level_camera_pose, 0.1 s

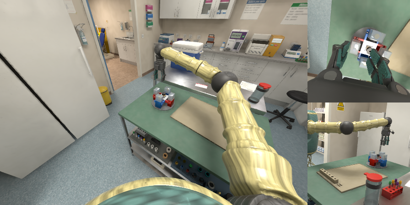R 49 414 828, 1 100 0, 82 -1 -57, 59. Base. Head -12 40. Camera 650, 0 64 77, 100 0 0
R512603457501600500582499443059 B500500500 E500500

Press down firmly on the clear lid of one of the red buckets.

R507608455501600500582499443054
